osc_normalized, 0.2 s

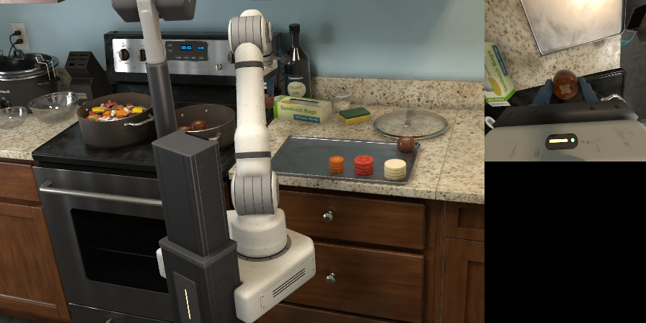R 478 335 168, 0 -1 -100, -97 -23 1, 51. Base. Camera -996 -1084 923, 62 66 -43, 69 -71 -10

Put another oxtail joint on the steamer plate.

[-0.083, 0.292, -0.006, 0.005, 0.006, 0.082, 0.12, 0.000, 0.000, 0.000]
